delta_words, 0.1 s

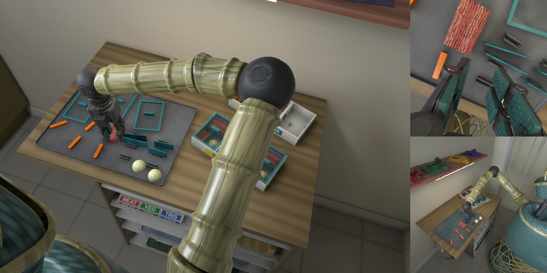R -258 853 609, 7 100 -1, 99 -7 -8, 34. Base. Camera 954, 4 82 58, 100 -5 0

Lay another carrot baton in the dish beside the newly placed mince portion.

R left 43 down 11 near 15 cw 5 tipleft 3 B500500500
